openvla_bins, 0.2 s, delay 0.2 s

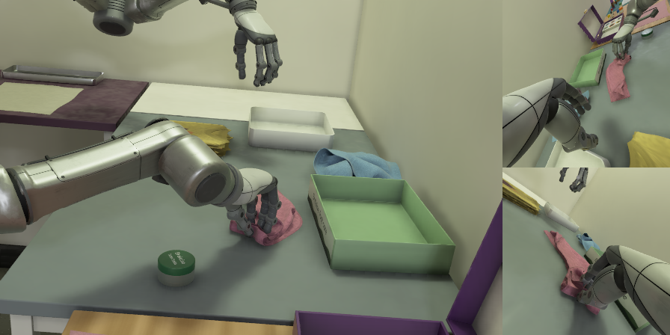R 4 96 980, 15 77 62, 58 -58 57, 5, tips 16 36 135, 26 55 136, 7 58 136, -12 52 132. L -1 -207 1290, -8 93 36, -65 -32 69, 48, tips 13 -18 134, 25 -82 136, 7 -83 135, -11 -83 131. Base. Camera 467, 8 -93 -36

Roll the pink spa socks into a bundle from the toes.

131 122 129 118 118 131 0 130 146 121 125 119 124 128 123 125 128 128 128 128 128 128 128 128 128 117 128 128 128 128 128 128 128 128 128 128 128 128 128 128 128
